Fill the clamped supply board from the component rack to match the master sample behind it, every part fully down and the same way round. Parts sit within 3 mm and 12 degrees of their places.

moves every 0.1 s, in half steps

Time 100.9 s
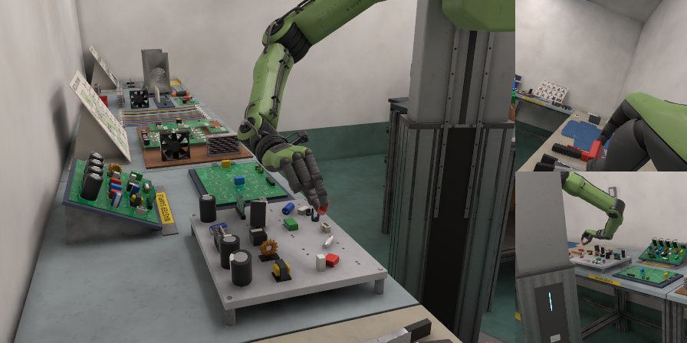C519 R526576432542571444506436423012t516528625i515564626m507545563r490543556e519516532

R452500539518500473500
R452498544519502475500
R454500545520504476500
R454500545520504476500
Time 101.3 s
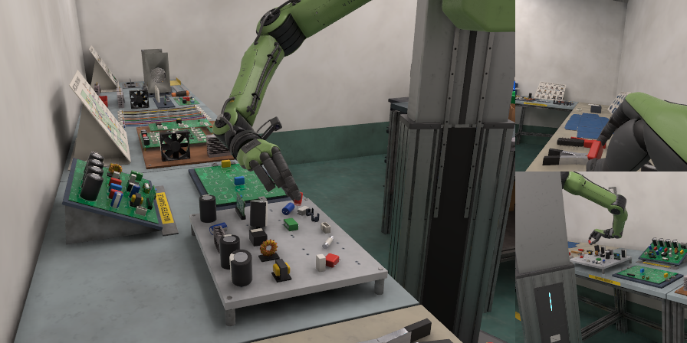C519 R516575441555569453494447415012t516528625i515564626m507545563r490543556e516511531

R453500548521504475500
R453500551523504477500t501521493
R453502555524506478500
R455502561523508481500
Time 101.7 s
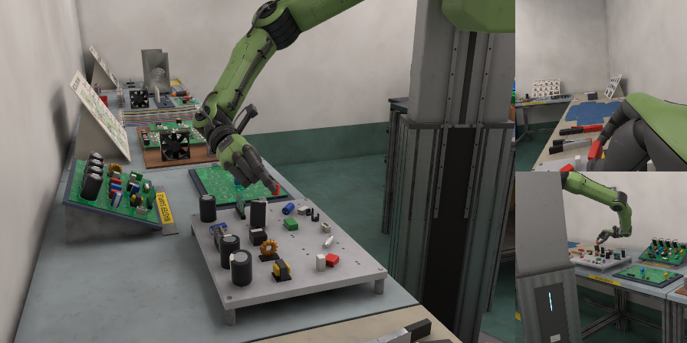C519 R506576452565566462483464408012t516528624i515564626m507545563r490543556e514507531

R456502566523508481500
R458500569523508481500
R459500566526510482500
R463500558524512483500
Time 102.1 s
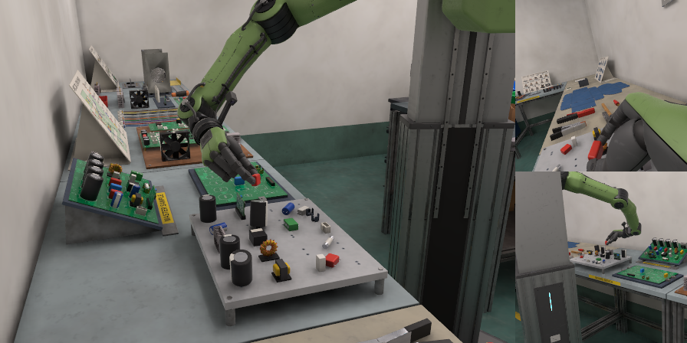C519 R497576466571563469473483405012t516528624i515564626m507545563r490543556e512504532

R468502552523514484500
R471500542520518483500
R474504533518520484500
R481512521515518487500
